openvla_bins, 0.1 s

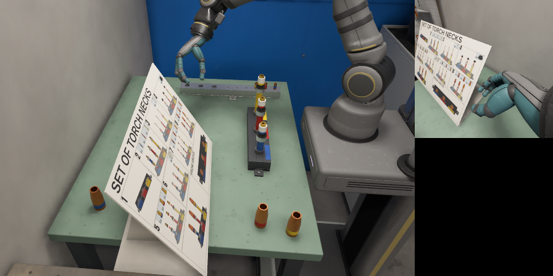R -37 -166 867, 24 96 11, -97 25 -8, 28, tips 13 19 105, 21 59 106, 5 59 106. Base. Camera 627, 0 -77 -64

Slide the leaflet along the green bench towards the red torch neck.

124 136 130 122 137 133 89 128 128 128 128 128 128 128 128 128 128 128 128
